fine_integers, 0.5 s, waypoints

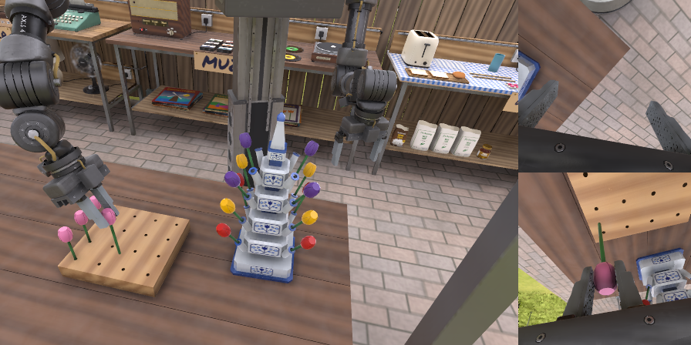R 520 -503 204, 25 38 -89, -87 49 -3, 26. L 440 125 222, 0 0 -100, 0 100 0, 110. Camera 1062 -361 691, -76 26 -59, 27 96 7
52007,-50253,20366,-13771,23288,2888,2566,43971,12483,22249,-3,31414,11,11000

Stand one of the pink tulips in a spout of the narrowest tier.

51668,-44200,31598,-15264,22851,4083,1982,43995,12495,22242,5,31413,7,11000
